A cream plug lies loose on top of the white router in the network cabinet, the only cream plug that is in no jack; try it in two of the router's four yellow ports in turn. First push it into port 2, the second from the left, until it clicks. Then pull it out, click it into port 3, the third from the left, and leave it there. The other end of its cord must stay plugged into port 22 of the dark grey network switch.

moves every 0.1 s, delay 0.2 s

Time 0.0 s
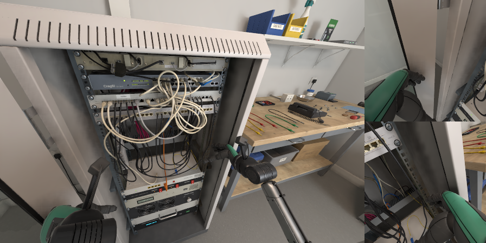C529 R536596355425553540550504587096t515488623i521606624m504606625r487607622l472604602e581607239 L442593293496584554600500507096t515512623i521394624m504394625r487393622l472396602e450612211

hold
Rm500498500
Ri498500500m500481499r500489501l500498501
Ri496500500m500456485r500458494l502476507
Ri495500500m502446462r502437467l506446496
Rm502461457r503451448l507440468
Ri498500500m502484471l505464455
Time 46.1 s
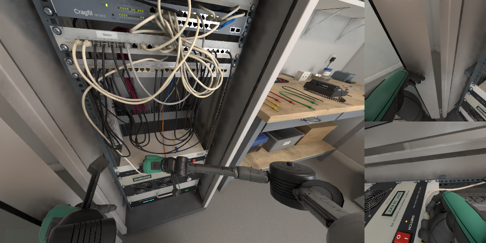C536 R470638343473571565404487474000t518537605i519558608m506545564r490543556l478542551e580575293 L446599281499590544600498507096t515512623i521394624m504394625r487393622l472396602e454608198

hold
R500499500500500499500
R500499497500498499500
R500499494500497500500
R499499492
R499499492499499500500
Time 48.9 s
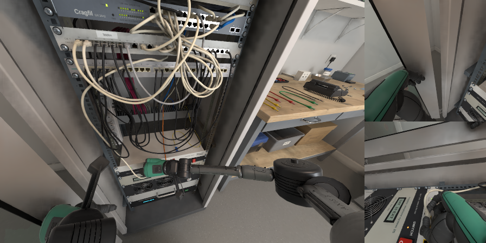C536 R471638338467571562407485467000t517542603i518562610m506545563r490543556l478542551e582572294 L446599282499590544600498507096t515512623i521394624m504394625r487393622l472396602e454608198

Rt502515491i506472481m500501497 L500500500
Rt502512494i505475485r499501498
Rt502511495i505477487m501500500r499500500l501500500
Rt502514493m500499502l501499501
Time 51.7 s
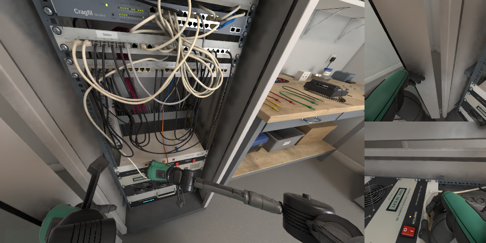C536 R477638339473560575404485478000t517536607i518557610m506545562r490543556l478542551e587587277 L446599281499590544600498507096t515512623i521394624m504394625r487393622l472396602e454608198

R500500500500500500500t502511494i503487492
hold
R500500500t502512494
hold
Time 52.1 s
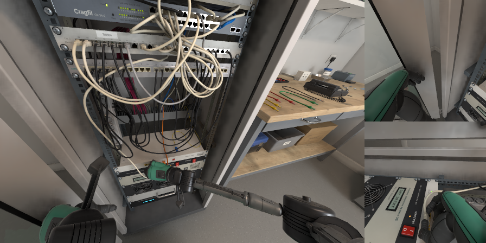C536 R477638340474560576404485478000t517536607i518557610m506545562r490543555l478542551e586588276 L446599281499590544600498507096t515512623i521394624m504394625r487393622l472396602e454608198

R499500500502497498500
R498500502505493493500
R498499503505493493500
R499499503502496496500t502513493i503486491r500500501
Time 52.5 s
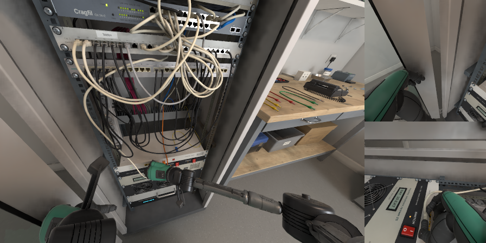C536 R476638340473559576404488475000t517536607i518557610m506545562r490543555l478542551e586587277 L446599281499590544600498507096t515512623i521394624m504394625r487393622l472396602e454608198

Rt502515492i504484490
R501500501t502517490i504482488
Rt502519489i504480487
R500500502501499500500t503522487i505478485
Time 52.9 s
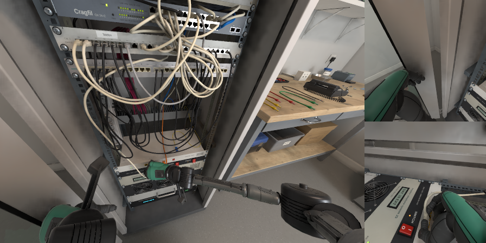C536 R476638340473558577405495470000t518536606i518557609m506545562r490543556l478542551e586583282 L446599281499590544600498507096t515512623i521394624m504394625r487393622l472396602e454608198

R499500503502498500500i505478484
R499499504
R499499505t503521487
R499500504500499500500
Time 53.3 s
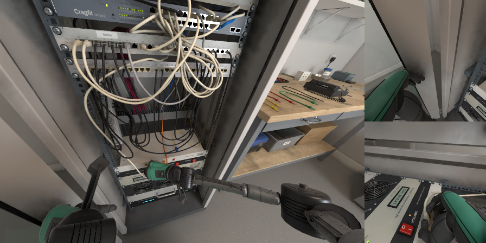C536 R476638341472557577405495469000t518536606i518557610m506545562r490543556l478542551e586584282 L446599281499590544600498507096t515512623i521394624m504394625r487393622l472396602e454608198

hold
R500499502
hold
Ri505479485
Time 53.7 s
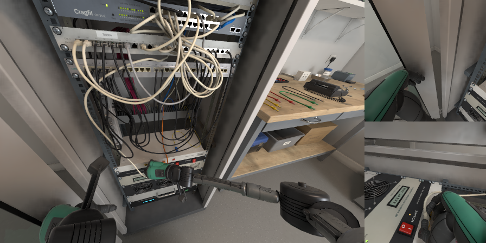C536 R476638341471557577405495468000t518536606i518557609m506545562r490543556l478542551e586583283 L446599281499590544600498507096t515512623i521394624m504394625r487393622l472396602e454608198

hold
R499499501
R498499501
R498500501
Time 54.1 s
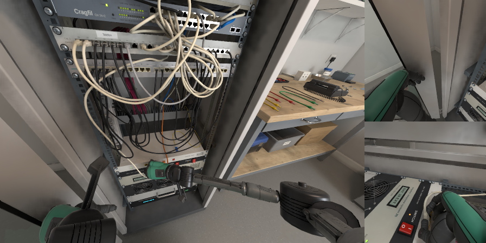C536 R476638341471557577405495468000t518536606i518557609m506545562r490543556l478542551e586583283 L446599281499590544600498507096t515512623i521394624m504394625r487393622l472396602e454608198

R498501501
R498502501
R499502501
hold
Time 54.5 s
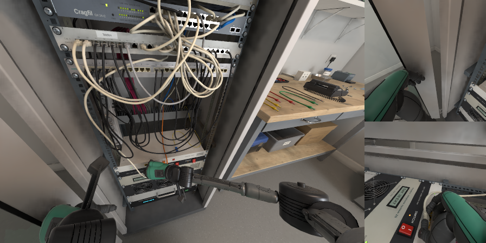C536 R475638341471557577405495468000t518536606i518557609m506545562r490543556l478542551e585583283 L446599281499590544600498507096t515512623i521394624m504394625r487393622l472396602e454608198

hold
R499501501
R498502501
hold
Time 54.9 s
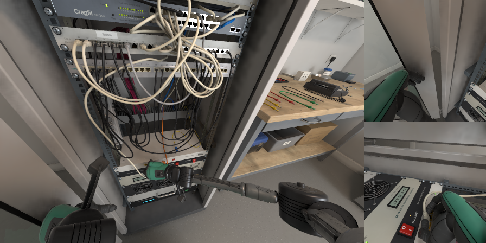C536 R475639341471557577405495468000t518536606i518557609m506545562r490543556l478542551e585583283 L446599281499590544600498507096t515512623i521394624m504394625r487393622l472396602e454608198

hold
hold
R499499501495498500500
R500498501490495501500
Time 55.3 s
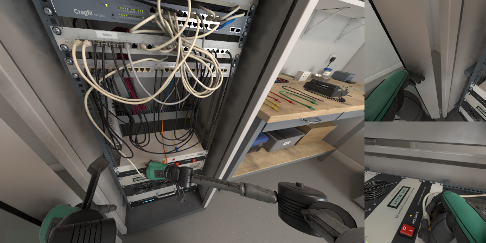C536 R475639341471557577405495468000t518536605i518557609m506545562r490543556l478542551e584584283 L446599281499590544600498507096t515512623i521394624m504394625r487393622l472396602e454608198

R501497502488494502500
R501497503488495503500
R501497503490496500500
R501497504493497496500
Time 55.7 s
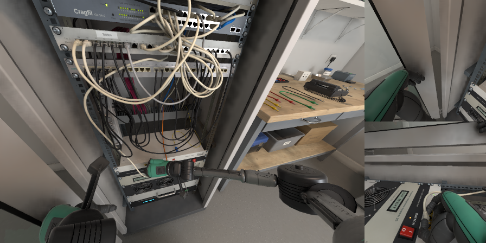C536 R475639341466565567408489463000t519537605i518557610m506545562r490543556l478542551e584574291 L446599281499590544600498507096t515512623i521394624m504394625r487393622l472396602e454608198

R501498504497498495500
R501498504500500496500
R501499504
hold
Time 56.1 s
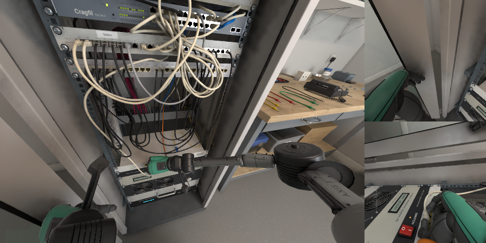C536 R475638342467572561408491461000t519537605i518557610m506545562r490543556l478542551e581562300 L446599281499590544600498507096t515512623i521394624m504394625r487393622l472396602e454608198

hold
R500499505t502522487i506477483
R500499506500500500500t502523486i506475481
R499499507t502524485
R499500508
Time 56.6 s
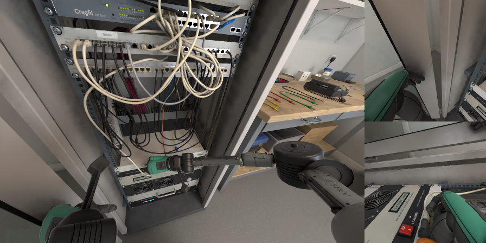C536 R475638342467572561408491461000t519537605i518557610m506545562r490543556l478542551e580562300 L446599281499590544600498507096t515512623i521394624m504394625r487393622l472396602e454608198

R499499507
hold
hold
R499499509
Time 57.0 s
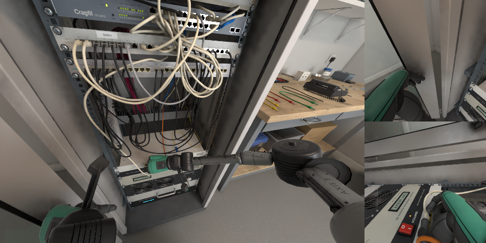C536 R475638343467572561408491461000t519537605i518557609m506545562r490543556l478542551e579561301 L446599282499590544600498507096t515512623i521394624m504394625r487393622l472396602e454608198

R498499512
R498499512
hold
R499498510
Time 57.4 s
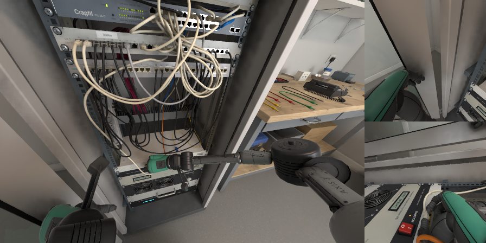C536 R475638344467572561409491461000t519537605i518557609m506545562r490543556l478542551e579560301 L446599282499590544600498507096t515512623i521394624m504394625r487393622l472396602e454608198

hold
R499499509
R499499506
R499499503t502523487m500500501
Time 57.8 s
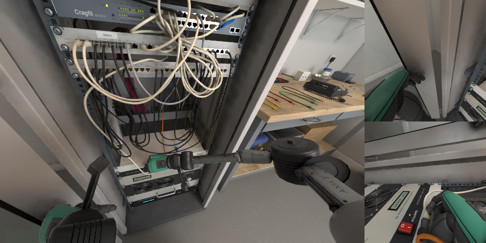C536 R475638344467572561409491460000t520537604i518557609m506545562r490543556l478542551e578560301 L446599282499590544600498507096t515512623i521394624m504394625r487393622l472396602e454608198

R500499501t500517492i504481487m500499503r500499501l500499501
R500499499t498505498i501494495m500498507r500499504l501498505
R500499499t498496501i500504498m500500508r500496507l501497506
Rt499494501i500505498m500500508r500498507l501498506
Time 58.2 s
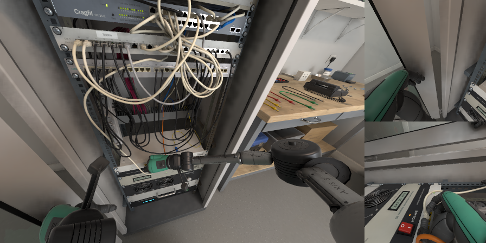C536 R475638344467572561408491461000t520537605i518557609m506545563r490543556l478542551e579561301 L446599281499590544600498507096t515512623i521394624m504394625r487393622l472396602e454608198

Rt499494501r500499505
Rt499495501m500500503r500500502
R500500500r500500502l500500501
Rt499497501
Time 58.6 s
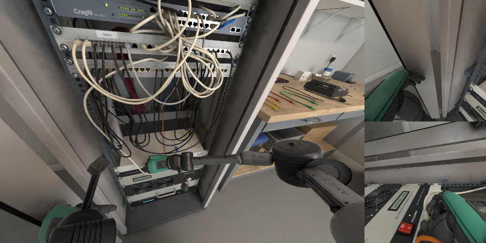C536 R475638343467572562408491461006t518532606i518563608m506544573r490540565l479539558e580561300 L446599281499590544600498507096t515512623i521394624m504394625r487393622l472396602e454608198

R501500499t499498501
R501500494501502500500i500499500
R502500491502505500500
R503500490502506500500t500501500
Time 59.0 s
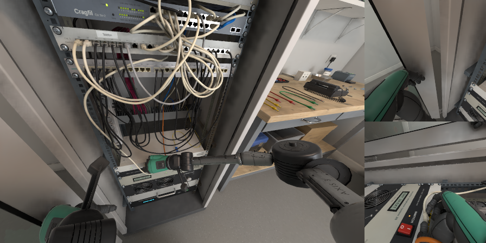C536 R475638343468571562408492461008t517530606i518563608m506544574r490540566l478539559e580561300 L446599281499590544600498507096t515512623i521394624m504394625r487393622l472396602e454608198

R503498492503505499500
R502498495502503499500
R501499498501502500500t501501500
hold
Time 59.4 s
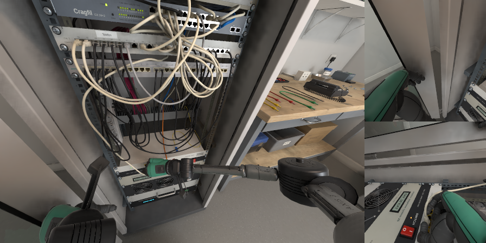C537 R476638340473570566405494468007t517531607i518562608m506544574r490540566l478539559e584570293 L446599281499590544600498507096t515512623i521394624m504394625r487393622l472396602e454608198

Ri499501501
Rt500502500i499498501
Rt500505500i500495500
Ri501494500
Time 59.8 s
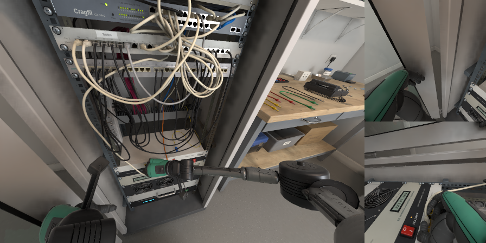C537 R476638340474570567405494469006t518532607i518562608m506544574r490540566l478539559e585572292 L446599281499590544600498507096t515512623i521394624m504394625r487393622l472396602e454608198

Ri501494500
Rt500497500i500497500
Rt501506496i502491495m500500499r500500499
Rt502517489i503484488m500500497r500500497l501501498
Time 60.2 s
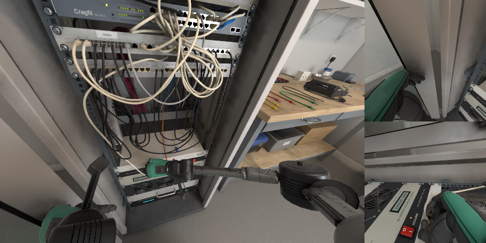C536 R476638339474570567405493469000t517535607i519557609m506544574r490540566l478539559e585572292 L446599281499590544600498507096t515512623i521394624m504394625r487393622l472396602e454608198

Rt503524484i505478482
Rm500500497r500500497l501501497
Rt503524483i504477482m500500497r500500497
Rm500500497r500500497l500500498
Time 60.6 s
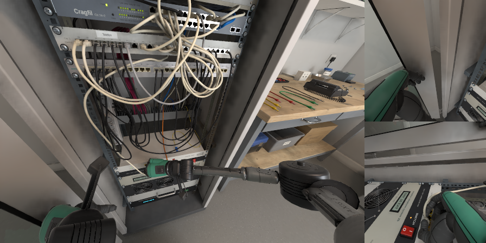C536 R476638339474570567405493469000t518535607i519556609m506544571r490540563l479540557e585572292 L446599281499590544600498507096t515512623i521394624m504394625r487393622l472396602e454608198

Rt503525482i505476481m500500497r500500497l500500498
hold
Rm500500497r500501497l500501498
R500500502
R499500504t504525482m500500497r500501498l500501498
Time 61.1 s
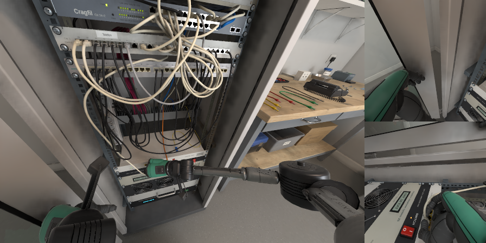C536 R476638339474570567405493469000t517535607i519556609m506544567r490540560l479540554e585572292 L446599281499590544600498507096t515512623i521394624m504394625r487393622l472396602e454608198

R499500506
R499499507m500501498r500501499l500501498
R499499508
hold
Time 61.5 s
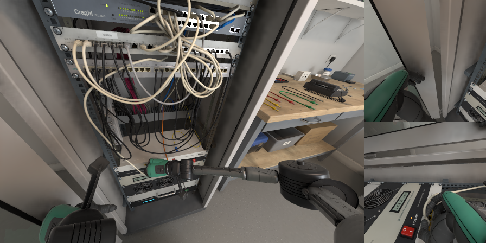C536 R476638340474570567405493469000t518535607i519556609m506544563r490541557l478541552e585572293 L446599282499590544600498507096t515512623i521394624m504394625r487393622l472396602e454608198

Rr499501499
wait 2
R499500511
R499500514
hold
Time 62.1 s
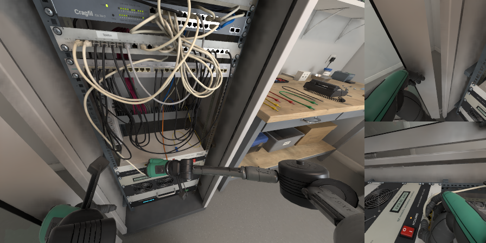C536 R476638340474570567405493469000t518535607i519556609m506545563r490542556l478542551e585572293 L446599282499590544600498507096t515512623i521394624m504394625r487393622l472396602e454608198

R500500514
hold
hold
R499500516
R499500519
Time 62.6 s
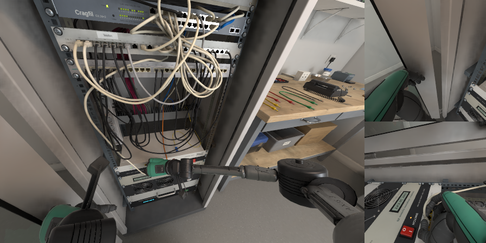C536 R476638341473570566405493469000t518535607i519556609m506545563r490542556l478542551e584571294 L446599282499590544600498507096t515512623i521394624m504394625r487393622l472396602e454608199

hold
hold
hold
hold
